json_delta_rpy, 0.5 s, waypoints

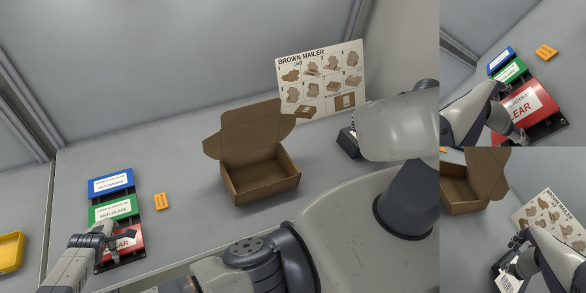R 442 -358 172, 0 0 -100, 90 43 0, 31, tips 15 24 125, 24 70 125, 6 70 125, -10 41 66, -22 39 60. L 411 537 35, -1 1 -100, -100 0 1, 96, tips 15 12 123, 24 -105 124, 6 -106 125, -10 -40 67, -22 -39 60. Base. Camera -62 303 868, 65 -18 -74, -33 -94 -5

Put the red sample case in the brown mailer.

{"right": {"position": {"x": 0.0, "y": 0.0, "z": -0.1}, "grip": 0.33, "thumb": {"thumb_x": 0.3, "thumb_y": 0.5, "thumb_z": 0.0}, "index": {"index_x": 0.0, "index_y": 0.0, "index_z": 0.4}, "middle": {"middle_x": 0.0, "middle_y": -0.5, "middle_z": 0.2}, "ring": {"ring_x": 0.0, "ring_y": 0.0, "ring_z": 0.1}, "little": {"little_x": 0.2, "little_y": 0.0, "little_z": 0.0}}, "left": {"position": {"x": 0.2, "y": -0.2, "z": 0.4}, "grip": 0.73, "thumb": {"thumb_x": 0.1, "thumb_y": -10.7, "thumb_z": 2.2}, "index": {"index_x": -0.8, "index_y": 7.5, "index_z": 1.3}, "middle": {"middle_x": 0.0, "middle_y": 7.0, "middle_z": 0.1}, "ring": {"ring_x": 0.0, "ring_y": 0.0, "ring_z": -1.0}, "little": {"little_x": 0.4, "little_y": -0.5, "little_z": -0.4}}}
